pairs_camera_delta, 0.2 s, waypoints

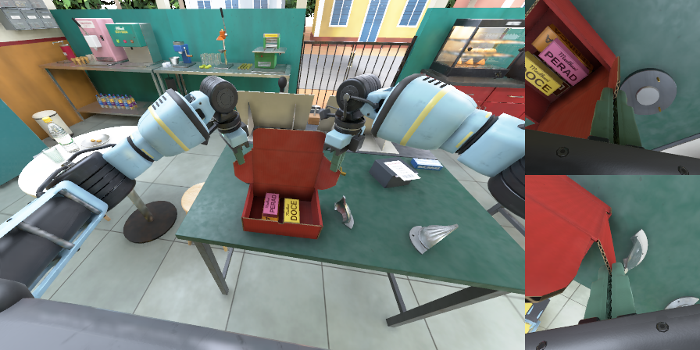R 220 -25 527, 3 76 65, 77 -43 48, 2. L -72 -50 562, 15 67 73, -51 -58 63, 2. Base. Head 8 42. Camera 1388, 0 -74 -67

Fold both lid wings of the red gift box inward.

R: position x=-5 y=+3 z=-3 rotation rx=+0.0 ry=+7.0 rz=+6.4 grip=-2 | L: position x=+5 y=+4 z=-4 rotation rx=-0.3 ry=-6.7 rz=-6.1 grip=-2 | base forward=+0 left=+0 turn_left=+0.0
